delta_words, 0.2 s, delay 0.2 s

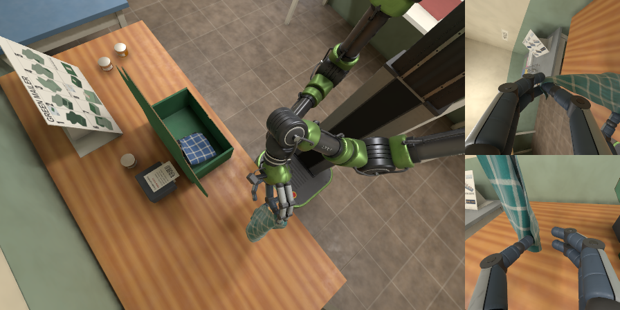R 192 750 94, -52 31 -80, -84 0 55, 29, tips 0 -23 145, 12 22 146, -12 22 146. L 196 573 32, 18 32 -93, -32 91 25, 0, tips 0 7 146, 12 -5 148, -12 -3 148. Base. Camera 934, 11 94 32, 99 -12 0

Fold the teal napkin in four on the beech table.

R left 5 down 5 near 9 close 1t500500500i500500500m500500500 L right 0 open 1t500493497i500506497m500506497
